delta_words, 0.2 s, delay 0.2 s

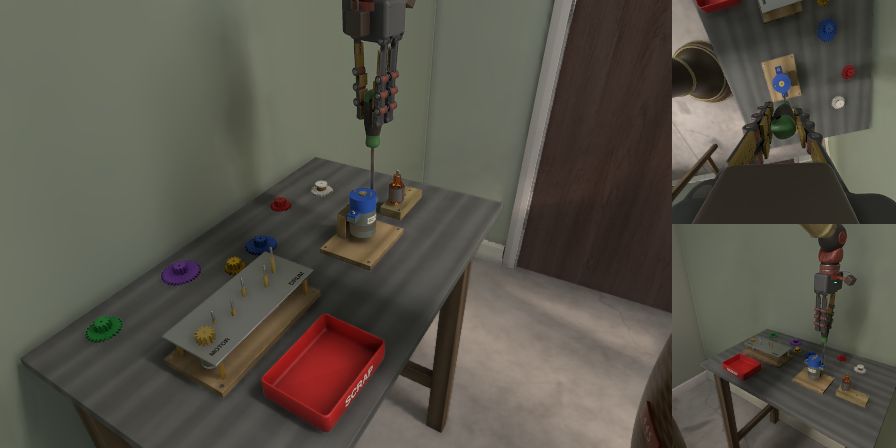R 53 288 795, 0 100 -1, -72 0 69, 33. Camera 550, -2 55 84, 100 3 0

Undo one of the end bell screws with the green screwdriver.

R right 3 down 1 away 1 ccw 54 close 33
